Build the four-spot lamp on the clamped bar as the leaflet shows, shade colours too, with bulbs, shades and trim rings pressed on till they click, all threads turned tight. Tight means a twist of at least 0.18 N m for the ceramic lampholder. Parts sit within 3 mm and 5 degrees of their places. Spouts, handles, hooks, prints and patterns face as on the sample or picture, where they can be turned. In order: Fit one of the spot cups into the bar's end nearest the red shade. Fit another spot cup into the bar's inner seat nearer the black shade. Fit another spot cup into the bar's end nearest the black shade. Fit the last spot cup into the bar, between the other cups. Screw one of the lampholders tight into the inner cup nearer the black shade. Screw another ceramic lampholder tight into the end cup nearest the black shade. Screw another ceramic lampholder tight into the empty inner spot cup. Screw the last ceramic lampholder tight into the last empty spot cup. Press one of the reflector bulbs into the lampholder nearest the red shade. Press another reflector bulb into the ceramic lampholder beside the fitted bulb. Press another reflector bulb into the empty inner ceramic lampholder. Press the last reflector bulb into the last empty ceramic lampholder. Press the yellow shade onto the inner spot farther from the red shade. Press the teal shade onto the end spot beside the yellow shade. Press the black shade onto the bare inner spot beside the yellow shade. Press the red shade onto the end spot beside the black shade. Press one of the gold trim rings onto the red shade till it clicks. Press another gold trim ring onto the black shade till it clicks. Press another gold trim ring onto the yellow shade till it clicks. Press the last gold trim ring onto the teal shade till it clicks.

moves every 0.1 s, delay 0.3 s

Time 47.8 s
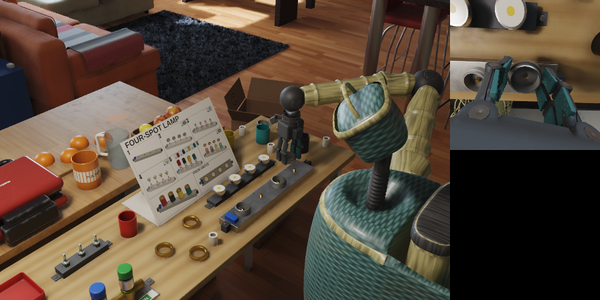C533 R558759647500600500582500558054e677699665

R507508493
R503509496
R500510498
R499511499
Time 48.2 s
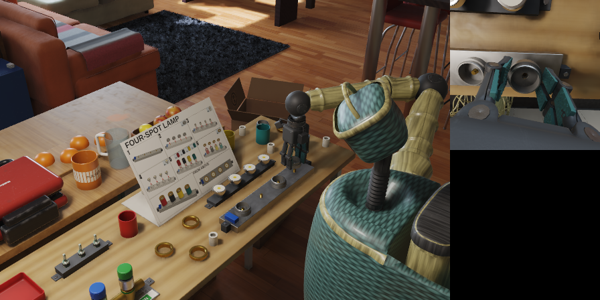C533 R563762642500600500582500558054e681703664

R499509499
R498507499
R498506498
R498504498
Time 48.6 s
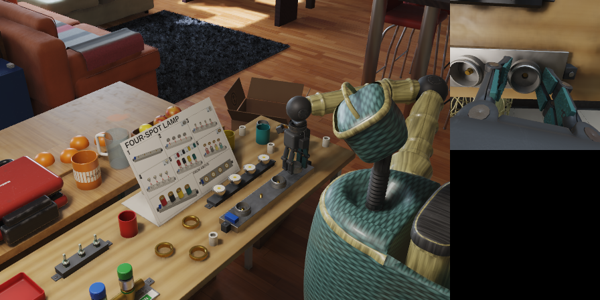C533 R563767641500600500582500558054e681704665

R498502498
hold
hold
R501501498
